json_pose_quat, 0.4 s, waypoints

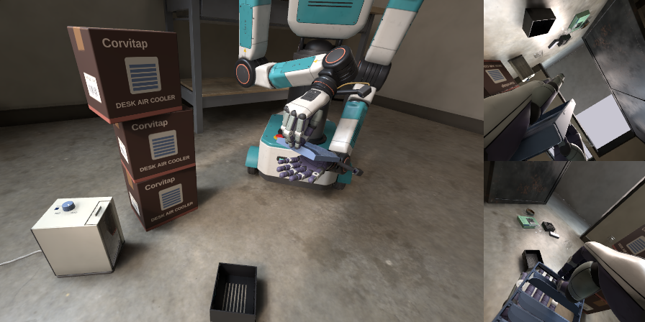R 366 -21 338, 10 -8 -99, 77 -62 13, 3, tips 15 39 121, 21 56 121, 4 59 123, -13 56 119, -28 56 107. L 365 19 331, 47 -21 86, -61 62 49, 27, tips 55 -104 74, 27 -140 93, 4 -151 96, -18 -143 92, -40 -121 81. Camera 919 -44 575, -85 -19 -49, -24 97 5
{"right": {"position": [0.366, -0.021, 0.338], "rotation": [0.057, 0.901, 0.430, 0.028], "gripper": 0.003, "thumb": [0.015, 0.039, 0.121], "index": [0.021, 0.056, 0.121], "middle": [0.004, 0.059, 0.123], "ring": [-0.013, 0.056, 0.119], "little": [-0.028, 0.056, 0.107]}, "left": {"position": [0.365, 0.019, 0.331], "rotation": [0.881, 0.199, 0.180, 0.389], "gripper": 0.027, "thumb": [0.055, -0.104, 0.074], "index": [0.027, -0.140, 0.093], "middle": [0.004, -0.151, 0.096], "ring": [-0.018, -0.143, 0.092], "little": [-0.040, -0.121, 0.081]}}

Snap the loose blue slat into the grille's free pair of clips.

{"right": {"position": [0.362, -0.018, 0.338], "rotation": [0.065, 0.902, 0.425, 0.034], "gripper": 0.005, "thumb": [0.015, 0.036, 0.122], "index": [0.021, 0.052, 0.120], "middle": [0.004, 0.058, 0.123], "ring": [-0.013, 0.055, 0.119], "little": [-0.028, 0.056, 0.108]}, "left": {"position": [0.366, 0.019, 0.332], "rotation": [0.881, 0.198, 0.180, 0.390], "gripper": 0.026, "middle": [0.004, -0.150, 0.097], "little": [-0.040, -0.120, 0.081]}}
